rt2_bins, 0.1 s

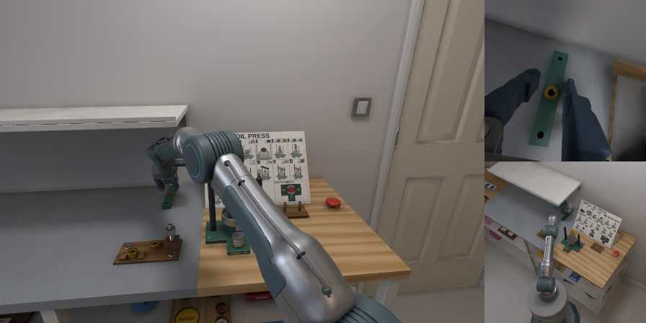R 805 370 49, 58 -1 -81, -1 -100 0, 43. Base. Camera -180 167 515, 93 -8 -35, -9 -100 -1

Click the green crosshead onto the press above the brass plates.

0 128 128 122 128 129 130 132 128 128 128
